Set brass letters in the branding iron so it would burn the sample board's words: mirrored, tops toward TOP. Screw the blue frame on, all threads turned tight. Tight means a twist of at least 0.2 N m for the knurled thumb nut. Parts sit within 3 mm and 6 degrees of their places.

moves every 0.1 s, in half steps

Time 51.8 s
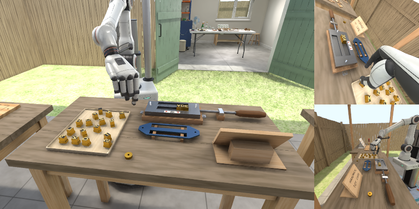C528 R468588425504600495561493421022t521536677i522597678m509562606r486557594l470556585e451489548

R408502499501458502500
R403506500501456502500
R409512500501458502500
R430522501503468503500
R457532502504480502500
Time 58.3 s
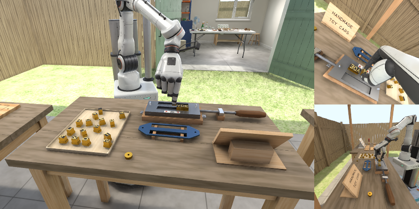C528 R518588426500600505487505401005t522548676i522585678m510564589r486560580l469560572e457489535

hold
hold
hold
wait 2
R501514502
R501530502
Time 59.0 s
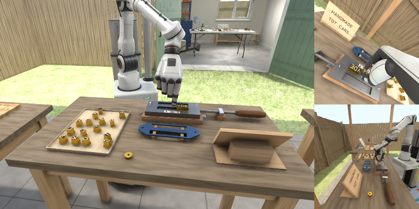C528 R519591426500600505486505401005t522548676i522585678m510564589r486560580l469560572e458489534

R501526502
R498510501499502498500
R499502498
R496502495
R497502497494500502500
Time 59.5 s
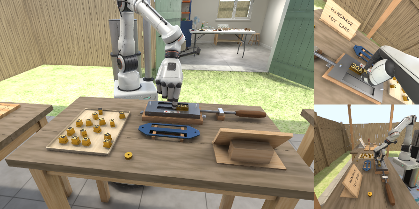C528 R519594425501600504486505401005t522548676i522585678m510564589r486560580l469560572e459490532

R500502503488500502500
R502504509486500502500
R502506509487500500500
R501502504492500499500
hold
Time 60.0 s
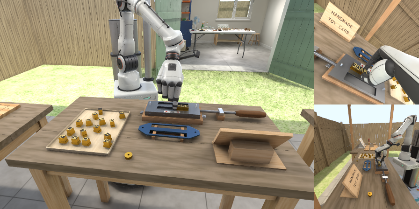C528 R519595425500600494485494401005t521548676i522585678m510564589r486560580l469560572e458489535

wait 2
Rt501506498i501495498
Rt499500500i500499500
Rt500499500i500501500
Rt500498500i500501500
Ri500502500
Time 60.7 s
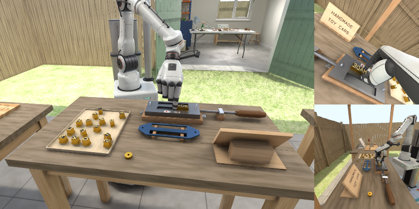C528 R519595425500600494485494401009t521545677i522586678m510564589r486560580l469560572e458489535

Rt500498500i499503500
hold
Rt500498500m500500503r500499502l500499502
R498492501i500501500m500496506r500498506l501496504
R498480501m500500508r501498505l500498506
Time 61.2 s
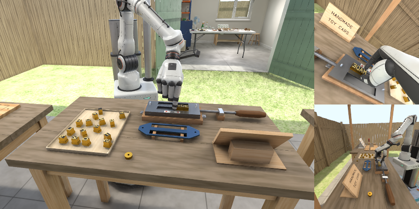C528 R519594425500600494486494401011t521543677i522590678m510561593r486559584l469557575e458489535

R485468494t500495500i499505500m500499505r501498509l501496506
R461464481t500493500i499506500m499501510r500499507l501499508
R435470466500502500500i500506500r499499506
R415482454500504500500i500503500m499500507r499500503
R400494446500504500500r500500502l500500502
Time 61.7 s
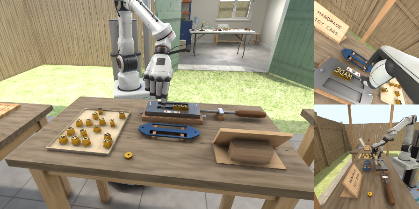C528 R504587417500600495484495401022t521536676i522597678m509562604r486557592l470555584e454489537

R392498442498506501500r500500502
R392500442498506501500
R392500442498506501500
R390500441
R392500442498504501500
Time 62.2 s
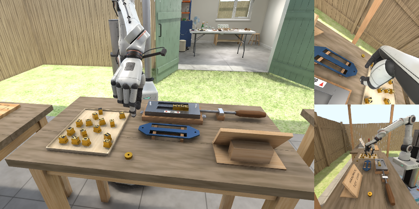C528 R475588401500600495480495402022t521536676i522597678m509562605r486557594l469555585e453489533

R393500444498506501500
R392500442497506503500
R394500442497506503500
R397500443498506501500
R404504447
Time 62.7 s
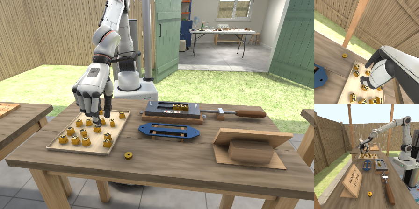C528 R447588385500600496476496403022t521536676i522597678m509562605r486557594l469555585e451492521

R413508453497504503500
R431514464
R453524475498504501500
R476528486
R491526495
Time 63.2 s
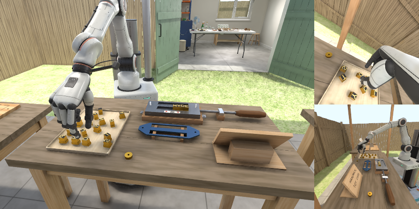C528 R433594377499600495473495404022t521536676i522597678m509562605r486557594l469555585e447495511

R498514501
hold
R503500503
hold
hold
R498498501
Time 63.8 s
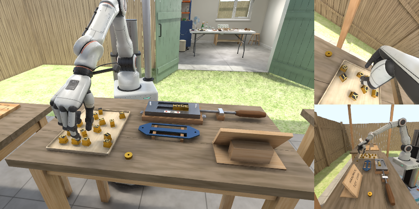C528 R433596377499600495473495404022t521536676i522597678m509562605r486557594l469555585e447495510

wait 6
R503498503
hold
hold
hold
R500508506t501505500i500495500
R501518507
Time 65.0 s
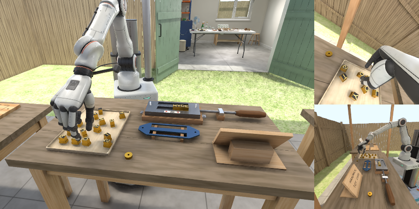C528 R434596378499600495473495404021t521537676i522597678m509562605r486557594l469555585e447495510

R500528506497502500500i500494500
R500530503t500504500i500496500m500500501
R500526503i500496499m500501500r500500499l501500499
R500518503t500501500i500498500m500500501r500501500l501500500
R500508503t500501499i500496499r500500499
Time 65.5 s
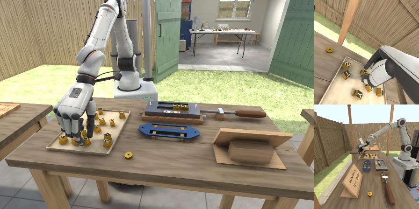C528 R434603378499600494473494404012t522543677i522590678m509562605r486557593l470555584e447496509

Rt500505498i500493498m500500498r500500498l500501498
Rt500501500i499500500m500501500r500500501l500501500
Ri500500501m500500501r500500501
Rt500500501i500500501m500500501l500500501
Rt500503500i501496500
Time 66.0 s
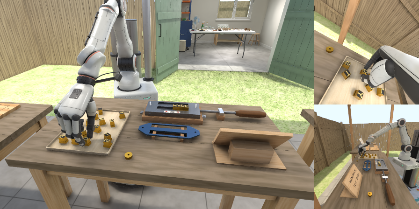C528 R434604378499600494473494404009t522544676i522587678m509562606r486557594l470556584e447496508

Rt500504500i501495500
Ri500496500
Rt500503500i500498500
Rt500501500i500497499
Rt500506498i501493497m500500497r500500497l501500498
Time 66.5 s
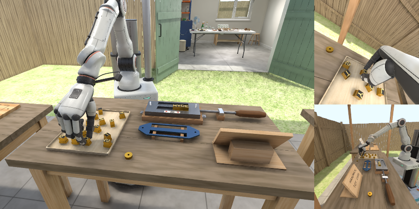C528 R434604378499600494473494404004t522547676i522584678m509562605r486557594l469556584e447496508

Rt501510497i502488496m500499495r500500496l501501496
Rt501511496r500500496
R498496501t501512497m500500495r500500496l501501496
R498486501t501511497m500500495r500500496l501501497
R501474502r500501496l501501497
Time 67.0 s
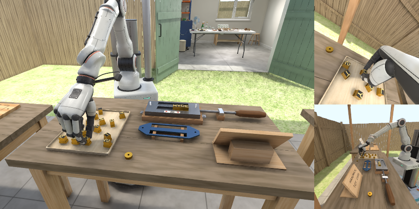C528 R433603378499600494473494404003t522548676i523582678m509562598r486557588l470557579e447496509

R504454502500502500500m500500496r500501496l500501497
R508444501500506500500m500500496r500501496l500500497
R516464497500514500500m500500496r500501496l500501497
R522500495503520500500m500500496r499501496l500501497
R516520494501514502500
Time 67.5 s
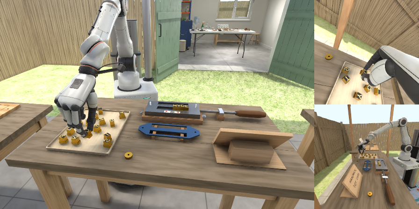C528 R437595377498600494464494407003t522548676i523582678m509562592r486559582l470559574e449495510

R506524498m500501497r499502498l500501498
R500526503
R500526503
R500522503
R500514503
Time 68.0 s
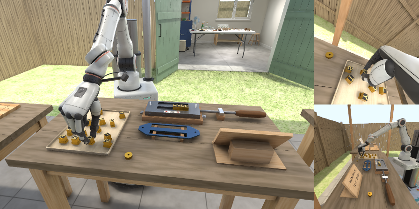C528 R437603377497600494462494408003t522548676i523582678m509563590r485560580l469560572e449496507

R500506503
hold
hold
hold
Rt501506499i501495499
Rt500501500i500499500
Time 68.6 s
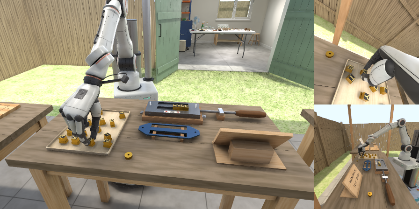C528 R437604377497600494462494408004t522548676i523583678m509563589r485560580l469560572e449497507

Rt500499500i500501500
Rt500498500i500501500
Rt500498499i500502499
Rt500497500i499503500
Rt500498500
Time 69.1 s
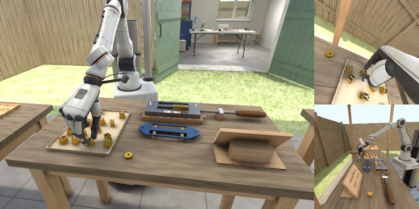C528 R437604377497600494462494408009t521544676i522586678m509563589r485560580l469560572e449497507

Rt500499500i499503500m500499503r500499502l500499502
R500492503i499503500m500497505r500498506l500500504
R500480503m500499510r500499505l500498505
R500468503500494500500t500495500i499506500m500500507r500498510l501497508
R500464503500480500500t500492501i500508500m500500505r500499507
R498468501502468499500i500506500m499500503r500499507l501500504
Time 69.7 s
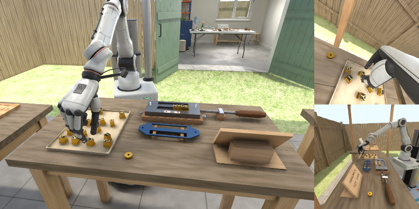C528 R438598377498600494468494405015t521540676i522593678m510561599r486557590l469556581e449495510

R498478501502466499500m499500503l501500502
R498486501499466498500m499500503l501500502
R497492503499466498500m500500503
R497494503499466498500m500500503l500499501
R498496501499464498500m500501503l500499501
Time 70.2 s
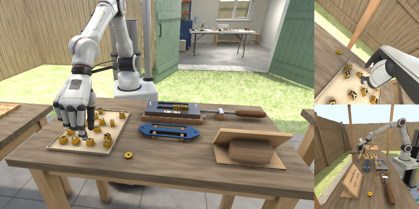C528 R437595377499600494500494400021t521536677i522597678m509561603r486557594l470556584e446495510

R498496501499464498500
R498494501500462497500
R498496501502458499500
R500494500499450498500
R498494501499442498500
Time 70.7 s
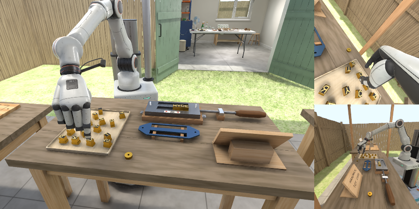C528 R438594377501600494539494408022t521536677i522597678m509561605r486557594l469555585e441498505

R497494500500436497500
R498494501503432497500
R497496503502434499500
R498498501502442499500
R498502501503452497500
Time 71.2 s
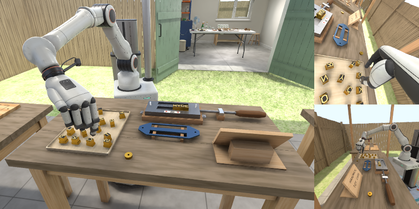C528 R437592377504600495584494446022t521536677i522597678m509561605r486557594l469555585e434508491

R498506501503464497500
R498512504502480499500
R500514503503492500500
R500510503
hold
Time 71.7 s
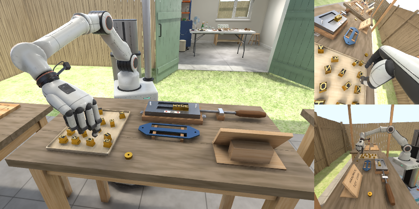C528 R437595377505600497592494462022t521536677i522597678m509561605r486557594l469555585e432514484

hold
hold
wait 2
R501508502500492500500t500506500i499495500
R500518503500486500500
R500530503500488500500i500495500
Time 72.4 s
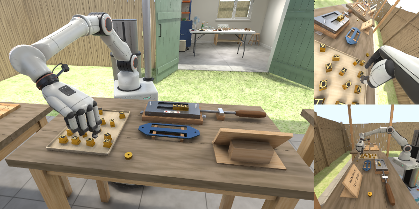C528 R437598377505600498594494466016t521540677i521594678m509561605r486557594l469555585e431516482

R498530501500492500500t500504499i500496499
R500526503t500500499i500499500
R501518502t500502500i500497500
R501510502t500503500i500496500
Ri501495500l501500500
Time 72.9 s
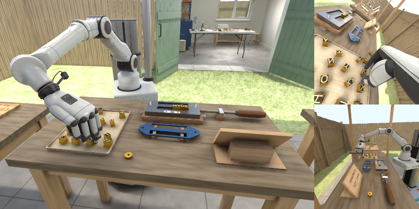C528 R437604377505600498595494470012t521543676i522591678m509561605r486557594l469555585e431519480

Rt500504500i501495500
Rt500503500i501495500m499500500
Rt500503500i500499500
Rt500503499i500496499m500500499
Rt501508497i501492497m501500496r500501496l500501497
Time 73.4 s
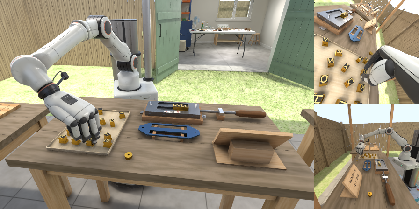C528 R437604377505600498595494470006t522547677i523586678m508562605r486557594l470555584e431519480

R500496503t501511497i501487496m501500495r500500496l501500496
R500486503t501511497i501488496m500500495r500500496l501501496
R501470502t501512497m500500495r500500496l501501496
R504448505500502500500m500500496r500500496
R511434509500506500500m500500496r500501496l500501497
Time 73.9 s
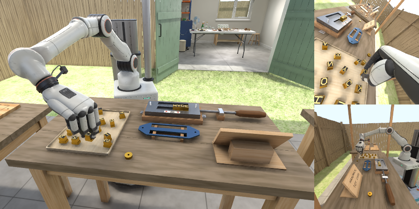C528 R437597377505600498595494468005t522547676i522584678m509562597r486557587l470557578e431517481

R535440523500518500500m500500496r500501496l500501497
R560460541501530502500
R578472552501538504500m500500496r500501496l500501497
R587480557501544504500m500500496r500501496l500501497
R591486559501546502500
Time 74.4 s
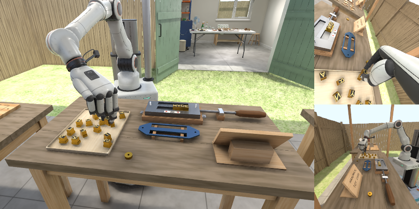C528 R456588389502600498579497439005t522547676i522584678m509562592r486559581l469559574e442500502

R594486562501548502500m500501497r499502498l500501498
R593484561503548503500
R582486554501542502500
R574488548501538502500
R566490544501534502500
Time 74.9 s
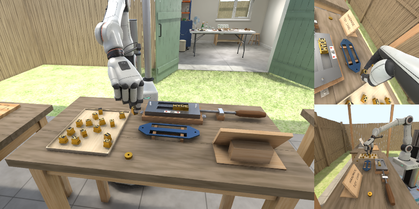C528 R478585403500600500549500413005t522547676i522584678m509563589r485560580l469560572e451490527

R561492538501530502500
R558494538503528500500
R555494538503530500500
R555496538503530500500
R556498536503530500500
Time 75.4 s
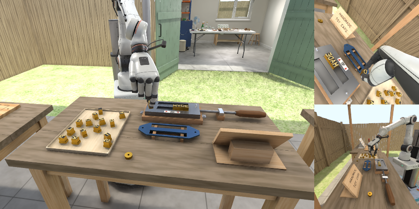C528 R494584414499600502523502403005t522547676i522584678m509563589r485560580l469560572e452489538

R555498535503530500500
R559500539504532499500
R564500543504534499500
R562502540503534500500
R554508533502530499500
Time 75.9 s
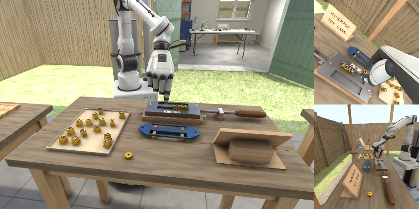C528 R511585424500600504492504400005t522547676i522584678m509563589r485560580l469560572e453489539

R535514523502518499500
R515516511503508500500
R500514503
R497506500
hold
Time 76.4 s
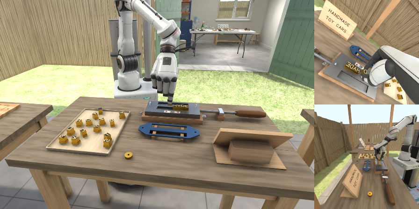C528 R514588426500600505486505401005t522547676i522584678m509563589r485560580l469560572e455489537

hold
hold
hold
hold
R497498500
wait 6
R498516501499498498500
R500532500499496498500
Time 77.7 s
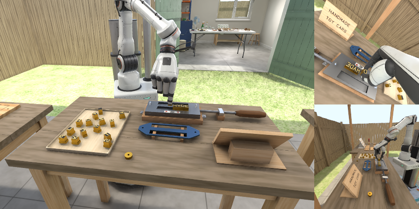C528 R514589426501600504487504401005t522547676i522584678m509563589r485560580l469560572e456489537

R500528500
R500510500500498500500
R499502498
R496500495
R497502500494500500500
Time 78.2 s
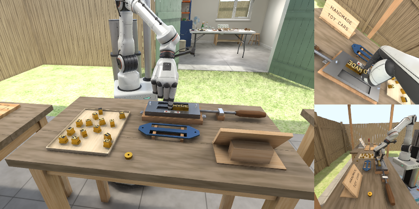C528 R514594425500600505489505401005t522547676i522584678m509563589r485560580l469560572e457489535

R500502503487500500500
R501504507486500502500
R502506506487500500500
R501504504491500502500
hold
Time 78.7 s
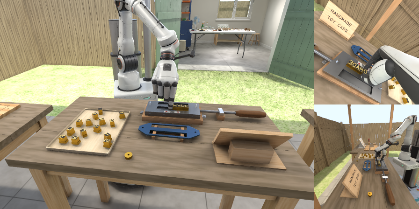C528 R514595426500600494489494401005t522547676i522584678m509563589r485560580l469560572e455489537

R500498500500500500500
hold
hold
R497500500t500509497i501493498r500501499
Rt500503499i500497499
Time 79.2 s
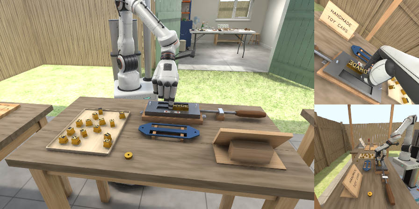C528 R515595426500600494489494401006t522547676i522584678m509563589r485560580l469560572e455489537

Rt500499500i500501500r500499500
Rt500499500i500501500r500499500
Rt500498500i500502500
Rt500497500i500502500
hold
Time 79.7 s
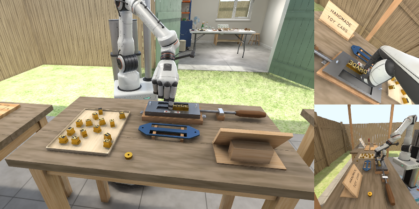C528 R515595426500600494489494401009t522545676i522587678m509563589r486560580l469560572e456489537

Rt500497500
R498496501
R498484501
R493472501500502500500t500497501i499503500m500500503r500499502l500499502
R468464496500512500500t500494501i499508500m500500506r500496504l501498505
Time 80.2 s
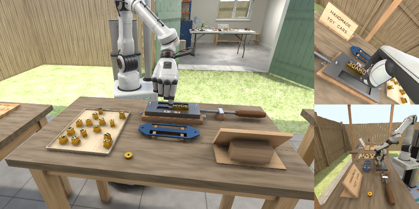C528 R514592426499600494488494401013t521542676i522588678m509563590r486559580l469559572e455489538

R436466489500522500500m500499505r500498508l502496506
R404476482500534500500t500496500m499499510l501498507
R387492477500542500500i500502500m499500506r500500505
R377500475500546500500m499501506r500500503l500500504
R376502476500544503500m500500503r500500503
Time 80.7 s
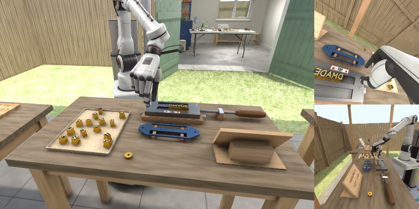C528 R489588421499600495458495410022t521536677i522597678m509562600r486557589l469556581e452489541

R376502476500546503500m500500503r500500503l501500502
R376502476500548503500m500500503r500500503l501500502
R374502475500546503500m500500503r500500503
R377502475500544503500
R387506477500542503500
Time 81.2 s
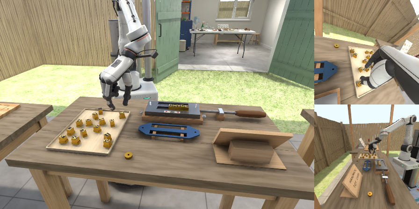C528 R456588414498600496424496435022t521536677i522597678m509562605r486557593l470556584e453489536

R400510480501538504500m500500501
R427520485500528506500
R453530490498518504500
R476530496
R493524501
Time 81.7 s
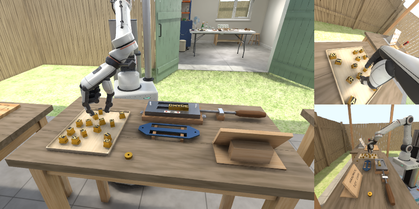C528 R438594410496600497412495453022t521536677i522597678m509561605r486557594l470556584e453490527

R500512503
R501504502
R500498500
hold
hold
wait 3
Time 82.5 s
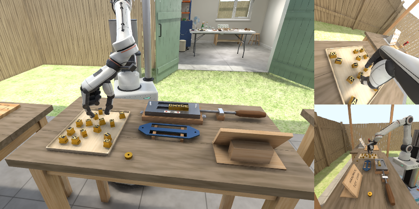C528 R438596410495600497412494453022t521536677i522597678m509561605r486557594l470556584e453490526

R503508503500502500500t500505500i500495500
R504518505
R504528505501502502500t500505500i500495500
R503530503t500504499i500496499
R500526503t500501500i500498500
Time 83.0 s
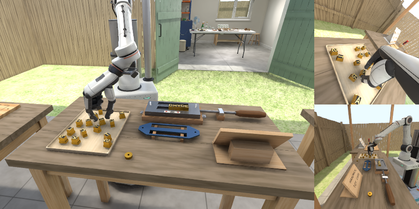C528 R439602411494600498411494454013t522542676i522591678m509562605r486557594l470556584e454491523

R500518503t500503499i500496499m500500499r500500499
R498508501t500500501i500499500m500501500r500501500
R498502501t500504500i500496500
Rm500500501r500500501
Rt500505500i500496500
